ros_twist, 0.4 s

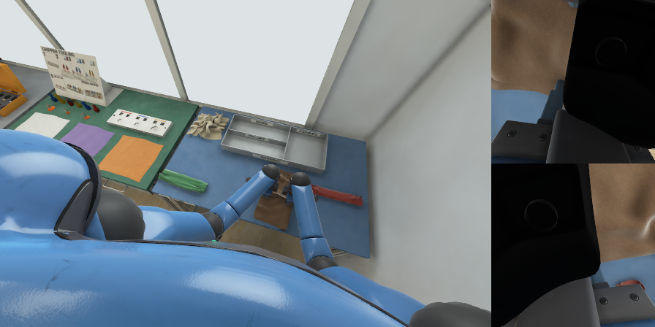R 462 -93 15, 5 0 -100, 100 0 5, 28. L 463 23 16, 5 -1 -100, -100 -1 -5, 28. Base. Camera 92 20 896, 49 15 -86, 29 -96 0

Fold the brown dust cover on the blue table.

right_twist: {linear: {x: -0.002, y: 0.002, z: 0.000}, angular: {x: 0.00, y: 0.01, z: 0.00}}
right_gripper: {position: 0.018}
left_twist: {linear: {x: 0.000, y: 0.000, z: 0.000}, angular: {x: 0.01, y: 0.00, z: 0.00}}
left_gripper: {position: 0.018}
cmd_vel: {linear: {x: 0.000, y: 0.000}, angular: {z: 0.000}}
